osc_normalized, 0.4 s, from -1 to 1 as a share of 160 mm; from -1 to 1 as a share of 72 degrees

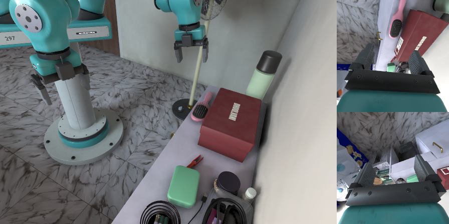R 612 0 215, 0 0 -100, -34 94 0, 94. L 577 422 236, 16 19 -97, 71 66 25, 84. Camera 1103 31 521, -65 39 -65, 45 89 8

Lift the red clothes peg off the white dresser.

[0.000, 0.000, 0.000, 0.000, 0.000, 0.000, -1.00, 0.408, -0.242, -0.118, 0.135, -0.006, -0.396, -0.79]
